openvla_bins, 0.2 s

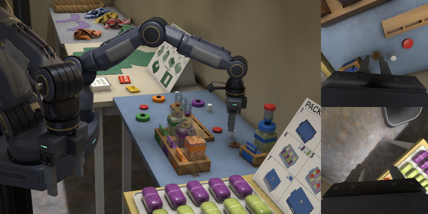R -202 156 917, -3 92 39, 47 -33 82, 76. L 256 69 1556, -4 92 39, 11 -38 92, 28. Base. Camera 742, 3 -92 -39

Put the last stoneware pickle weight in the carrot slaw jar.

128 128 128 128 128 128 175 142 143 140 128 128 128 66 128 128 128
